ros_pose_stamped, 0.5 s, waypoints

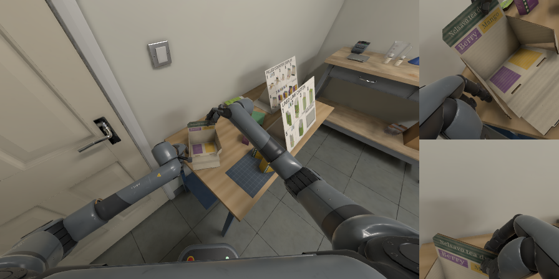R 682 -23 139, -13 56 -82, 98 19 -3, 0, tips 18 45 121, 25 58 124, 6 57 123, -13 56 121. L 530 113 38, -1 -3 -100, -99 11 0, 58, tips 17 5 124, 28 -97 126, 6 -44 75, -13 -40 67. Base. Camera 124 -3 639, 67 -3 -75, -4 -100 0
right_pose: {position: {x: 0.6817, y: -0.0226, z: 0.1394}, orientation: {x: -0.611, y: -0.732, z: -0.183, w: 0.240}}
right_gripper: {position: 0.0000}
right_thumb: {thumb_x: 0.0182, thumb_y: 0.0449, thumb_z: 0.1214}
right_index: {index_x: 0.0245, index_y: 0.0584, index_z: 0.1237}
right_middle: {middle_x: 0.0056, middle_y: 0.0572, middle_z: 0.1235}
right_ring: {ring_x: -0.0134, ring_y: 0.0558, ring_z: 0.1208}
left_pose: {position: {x: 0.5301, y: 0.1134, z: 0.0377}, orientation: {x: 0.667, y: -0.745, z: 0.008, w: 0.011}}
left_gripper: {position: 0.0583}
left_thumb: {thumb_x: 0.0168, thumb_y: 0.0046, thumb_z: 0.1242}
left_index: {index_x: 0.0281, index_y: -0.0965, index_z: 0.1256}
left_middle: {middle_x: 0.0056, middle_y: -0.0439, middle_z: 0.0750}
left_ring: {ring_x: -0.0131, ring_y: -0.0403, ring_z: 0.0668}
base: {forward: 0.0000, left: 0.0000, turn_left: 0.000}

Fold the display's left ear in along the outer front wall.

right_pose: {position: {x: 0.6783, y: -0.0230, z: 0.1176}, orientation: {x: -0.613, y: -0.730, z: -0.175, w: 0.246}}
right_thumb: {thumb_x: 0.0218, thumb_y: 0.0726, thumb_z: 0.1062}
right_index: {index_x: 0.0226, index_y: 0.0407, index_z: 0.1162}
right_middle: {middle_x: 0.0056, middle_y: 0.0471, middle_z: 0.1192}
right_ring: {ring_x: -0.0132, ring_y: 0.0509, ring_z: 0.1192}
left_pose: {position: {x: 0.5401, y: 0.1130, z: 0.0677}, orientation: {x: 0.642, y: -0.764, z: 0.052, w: -0.040}}
left_gripper: {position: 0.0311}
left_thumb: {thumb_x: 0.0168, thumb_y: -0.0081, thumb_z: 0.1251}
left_index: {index_x: 0.0268, index_y: -0.0837, index_z: 0.1259}
left_middle: {middle_x: 0.0056, middle_y: -0.0439, middle_z: 0.0735}
left_ring: {ring_x: -0.0131, ring_y: -0.0404, ring_z: 0.0653}
base: {forward: 0.0000, left: 0.0000, turn_left: -0.001}
